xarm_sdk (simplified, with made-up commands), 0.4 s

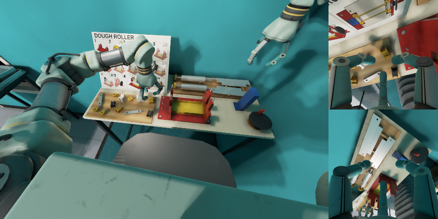R 623 -318 231, 0 0 -100, -100 -6 0, 66, tips 0 -41 146, 35 21 147, -35 20 147. L 475 163 67, 0 0 -100, 23 -97 0, 40, tips 0 28 133, 24 -14 133, -24 -14 133. Base. Camera 97 12 510, 56 10 -83, 18 -98 0
right.set_servo_cartesian([623.0, -317.8, 231.0, -179.8, 0.1, -86.8])
right.set_gripper_position(394)
right.move_thumb(0.0, -41.3, 146.5)
right.move_index(35.3, 20.6, 147.0)
right.move_middle(-35.1, 20.2, 146.7)
left.set_servo_cartesian([475.2, 163.0, 67.2, -179.9, -0.1, 13.6])
left.set_gripper_position(237)
left.move_thumb(0.0, 28.3, 132.6)
left.move_index(23.9, -13.8, 132.6)
left.move_middle(-23.8, -13.7, 132.6)
base.move(0.0, 0.0, 0.0)

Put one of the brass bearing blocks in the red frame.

right.set_servo_cartesian([622.6, -317.6, 230.7, -179.8, 0.1, -86.8])
right.move_thumb(0.0, -41.1, 146.8)
right.move_index(35.6, 20.8, 147.0)
right.move_middle(-35.5, 20.3, 146.7)
left.set_servo_cartesian([472.6, 163.0, 41.0, -179.9, 0.0, 12.6])
left.set_gripper_position(236)
left.move_index(23.9, -14.1, 132.2)
left.move_middle(-23.9, -14.1, 132.2)
